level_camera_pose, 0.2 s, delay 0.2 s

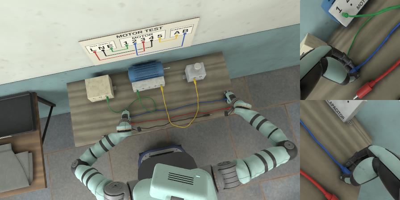R 418 1473 312, 0 100 0, -22 0 97, 17, tips 13 24 104, 17 55 105, 3 54 105. L -172 1474 207, 0 100 0, 16 0 -99, 10, tips 13 -29 103, 18 -50 105, 4 -53 104. Base. Camera 1485, -3 98 21, 100 3 0
R604868328500600500478500597017t500500500i500500500m500500500 L457868302500600500516500401010t500500500i500500500m500500500 B500500500

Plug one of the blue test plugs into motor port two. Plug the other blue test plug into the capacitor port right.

R604868328500600500477500597015t500501500i500498500m500497500 L457869302500600500516500401016t500502502i500498502m500500501
